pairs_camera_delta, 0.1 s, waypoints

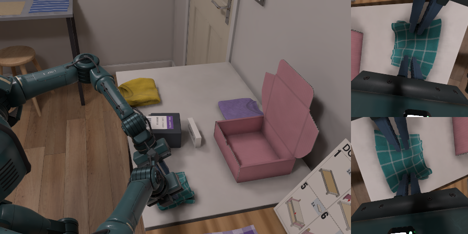R -9 243 1000, 31 42 85, 88 -46 -9, 8. L -29 194 1061, 46 82 35, -88 46 9, 9. Base. Camera 830, 3 -79 -61

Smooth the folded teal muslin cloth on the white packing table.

R: position x=+2 y=+1 z=+3 rotation rx=+0.0 ry=+0.2 rz=-0.2 grip=+1 | L: position x=+1 y=+2 z=+1 grip=+1 | base forward=+0 left=+0 turn_left=+0.0
